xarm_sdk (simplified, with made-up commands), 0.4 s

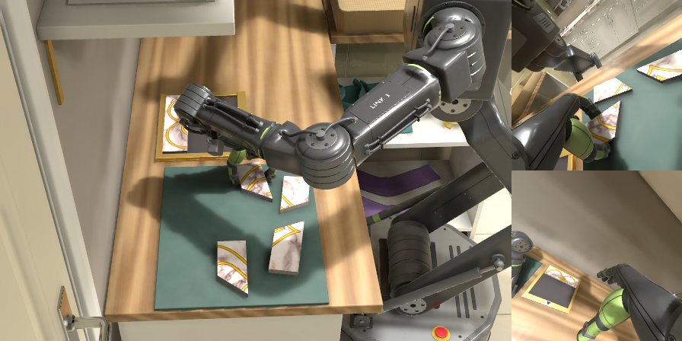R 425 19 367, 0 0 -100, 100 0 0, 96, tips 15 -12 123, 21 106 124, 4 106 125, -13 107 122, -28 104 102. L 405 260 23, -1 0 -100, 95 31 -1, 52, tips 15 -12 125, 23 -78 126, 7 -78 125, -10 -40 66, -21 -39 60. Base. Camera 288 1382 1085, 7 -73 -68, -100 -9 -1
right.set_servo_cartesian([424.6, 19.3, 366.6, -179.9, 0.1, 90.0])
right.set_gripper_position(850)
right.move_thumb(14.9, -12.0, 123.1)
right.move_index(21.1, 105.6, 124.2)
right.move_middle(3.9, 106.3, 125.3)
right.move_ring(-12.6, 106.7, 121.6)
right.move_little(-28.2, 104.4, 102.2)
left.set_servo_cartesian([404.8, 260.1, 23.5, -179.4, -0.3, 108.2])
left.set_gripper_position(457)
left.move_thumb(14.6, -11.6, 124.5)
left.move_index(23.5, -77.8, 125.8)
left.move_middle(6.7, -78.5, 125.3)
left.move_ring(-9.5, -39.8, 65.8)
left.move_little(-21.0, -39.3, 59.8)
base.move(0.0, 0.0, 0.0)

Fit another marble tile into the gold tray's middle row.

left.set_servo_cartesian([406.9, 257.8, 53.8, -179.5, -0.2, 110.1])
left.set_gripper_position(305)
left.move_thumb(16.1, -29.2, 122.3)
left.move_index(22.6, -70.8, 124.3)
left.move_middle(6.6, -69.5, 123.9)
left.move_ring(-9.5, -40.3, 61.5)
left.move_little(-20.0, -39.3, 56.4)
